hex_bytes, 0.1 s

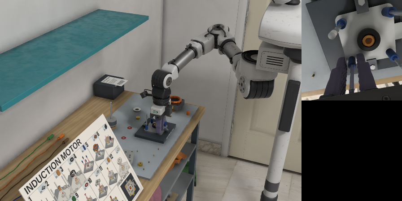R 56 863 1424, -1 100 -1, 39 1 92, 18. Base. Camera 1733, 1 46 89, 100 -2 0

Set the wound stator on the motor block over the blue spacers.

8007FE7BC800800800C4A800800800
